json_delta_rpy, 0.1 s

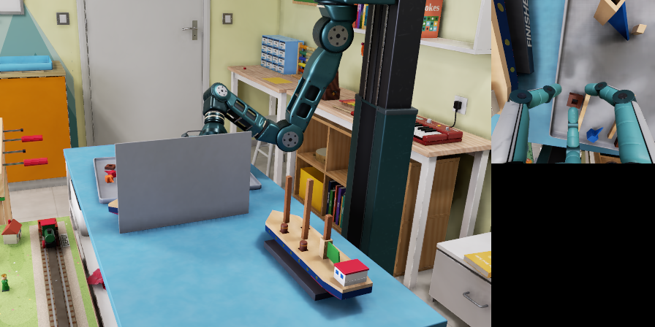R 452 59 49, 3 8 -100, -23 -97 -9, 44, tips 0 -30 153, 26 15 152, -26 15 153. Base. Camera 690 1544 624, -21 -92 -34, -98 21 3

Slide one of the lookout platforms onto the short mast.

{"arm": {"position": {"x": 0.8, "y": -0.5, "z": -8.4}, "rotation": {"roll": 0.2, "pitch": 0.5, "yaw": 0.5}}}
